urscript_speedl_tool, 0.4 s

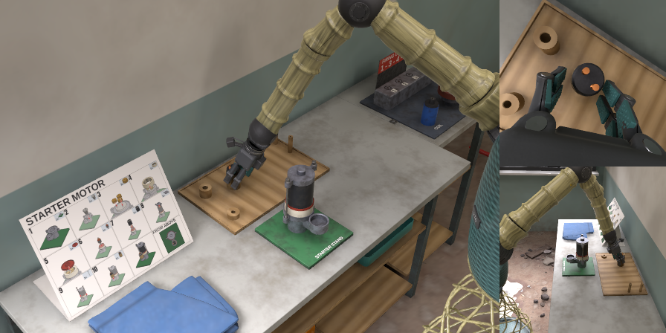R -41 1297 1589, -34 91 22, 53 -1 85, 65. Camera 1358, 0 62 78, 100 0 0

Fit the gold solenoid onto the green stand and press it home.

speedl(in_tool([0.000, -0.002, 0.001, 0.00, 0.00, 0.00]), a=5)
rq_move(172)
